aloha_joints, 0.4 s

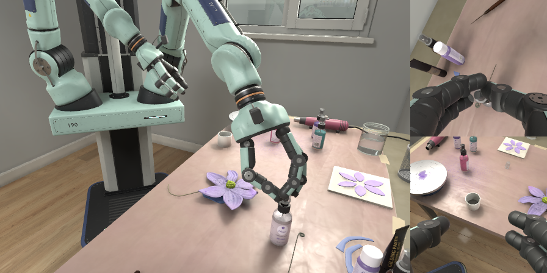R joints -64 22 -13 136 144 6 -72, 357 199 963, 30 63 -72, 91 -42 0, 79, tips 0 -52 176, 15 50 178, -15 50 178. L joints -22 53 -38 77 -2 21 58, 866 283 881, 61 14 -78, -28 -89 -37, 0, tips 0 14 175, 15 2 173, -15 -18 178. Torso joints 414. Camera 1217 9 1180, -87 28 -41, 31 95 1
[-0.377, 0.921, -0.655, 1.336, -0.034, 0.365, 1.018, 0.00, 0.000, 0.014, 0.175, 0.015, 0.002, 0.173, -0.015, -0.018, 0.178, -1.114, 0.383, -0.222, 2.373, 2.518, 0.111, -1.258, 0.52, 0.000, -0.052, 0.176, 0.015, 0.050, 0.178, -0.015, 0.050, 0.178, 0.414]

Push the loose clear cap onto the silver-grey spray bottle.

[-0.365, 0.937, -0.646, 1.340, -0.024, 0.338, 1.023, 0.00, 0.000, -0.002, 0.168, 0.015, 0.006, 0.170, -0.015, 0.006, 0.167, -1.110, 0.384, -0.219, 2.372, 2.517, 0.110, -1.257, 0.53, 0.000, -0.052, 0.176, 0.015, 0.051, 0.178, -0.015, 0.051, 0.178, 0.414]
